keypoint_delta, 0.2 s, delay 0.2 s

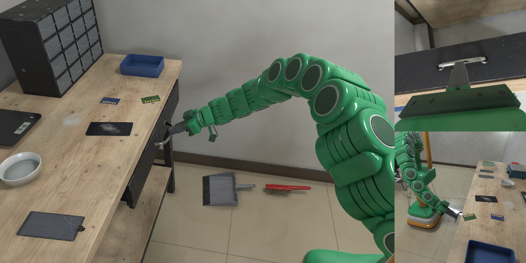R -88 736 887, -83 54 14, -17 0 -99, 0. Camera 804, 1 64 77, 100 -1 0

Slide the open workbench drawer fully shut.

R462502505499499501499499501
